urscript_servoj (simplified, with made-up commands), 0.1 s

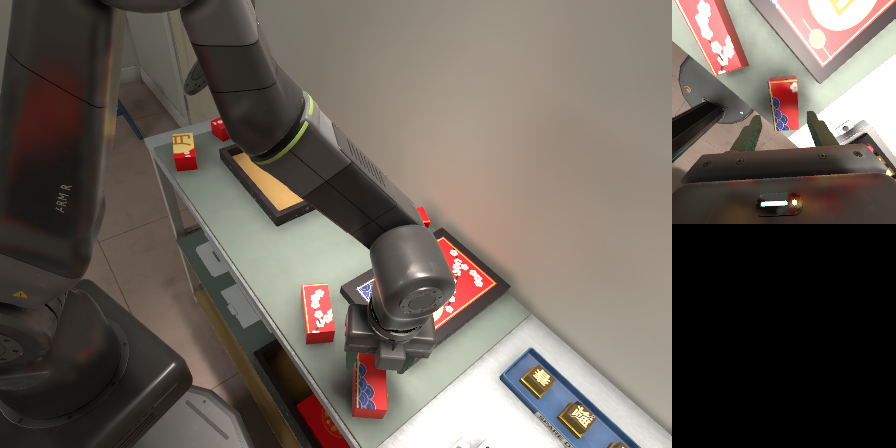R joints 45 39 98 0 43 -78, 325 -359 106, 0 0 -100, 54 -84 0, 65. Torso joints 479. Camera 54 -411 668, 60 33 -73, 57 -82 9
servoj([0.7879, 0.6758, 1.7094, 0.0015, 0.7565, -1.3552])
rq_move(104)
set_torso([0.479])

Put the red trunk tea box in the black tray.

servoj([0.7884, 0.6901, 1.7111, 0.0017, 0.7409, -1.3559])
